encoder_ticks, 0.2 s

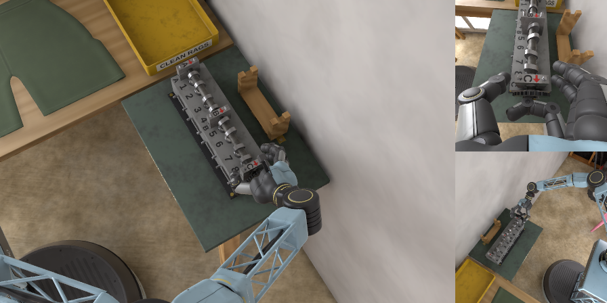R joints 57 80 57 83 -17 54 -12, 769 -99 965, 4 74 -67, 100 -5 1, 82, tips 0 -54 176, 30 50 178, 0 51 178, -30 -26 119. Torso joints 671. Base. Camera 457 -496 2252, 20 34 -92, 85 -53 -1
2694,2958,2700,2994,1858,2664,1914,82,0,-54,176,30,50,178,0,51,178,-30,-26,119,671,0,0,2048

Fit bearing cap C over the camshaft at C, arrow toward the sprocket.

2713,2938,2717,3025,1861,2655,1934,81,0,-53,176,30,51,178,0,51,178,-30,-26,119,671,0,0,2048
